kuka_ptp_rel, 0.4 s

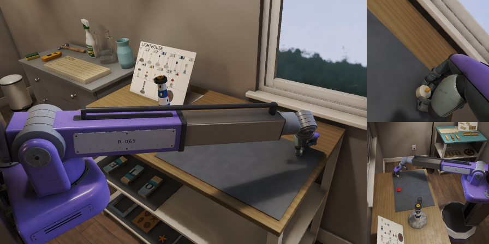R joints 21 79 291 31 -54 -56, 854 -211 823, 0 0 -100, 92 38 0, 18, tips 16 30 121, 24 64 123, 7 63 122, -8 30 74, -17 31 66. Torso joints 676. Camera 23 -703 1565, 45 71 -54, 81 -58 -9

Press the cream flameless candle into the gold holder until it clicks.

PTP_REL {A1 -0.20, A2 0.18, A3 -3.3, A4 -0.15, A5 -0.05, A6 0.32}
GRIP(3.5)
SET_ring({ring_x 0.6, ring_y -1.1, ring_z -4.1})
SET_little({little_x -0.2, little_y -1.3, little_z -5.2})
